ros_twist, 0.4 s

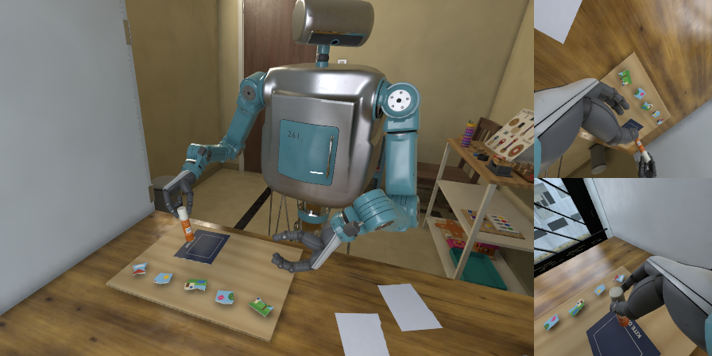R 453 -234 884, 40 71 -58, 80 -58 -16, 9, tips 15 29 124, 15 62 125, 7 44 67. L 477 103 914, 34 -94 -6, -2 -7 100, 38, tips 15 -21 124, 24 -73 125, 6 -73 125. Base. Camera 925 339 1299, -79 -48 -39, -53 85 3

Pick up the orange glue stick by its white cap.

right_twist: {linear: {x: 0.053, y: 0.163, z: 0.016}, angular: {x: 1.07, y: 0.36, z: 0.05}}
right_gripper: {position: 0.000}
right_thumb: {thumb_x: 0.000, thumb_y: 0.000, thumb_z: 0.000}
right_index: {index_x: 0.000, index_y: 0.000, index_z: 0.000}
right_middle: {middle_x: 0.000, middle_y: 0.003, middle_z: -0.008}
left_twist: {linear: {x: 0.000, y: 0.000, z: 0.000}, angular: {x: 0.00, y: 0.00, z: 0.00}}
left_gripper: {position: 0.038}
left_thumb: {thumb_x: 0.000, thumb_y: 0.000, thumb_z: 0.000}
left_index: {index_x: 0.000, index_y: 0.000, index_z: 0.000}
left_middle: {middle_x: 0.000, middle_y: 0.000, middle_z: 0.000}
cmd_vel: {linear: {x: 0.000, y: 0.000}, angular: {z: 0.000}}
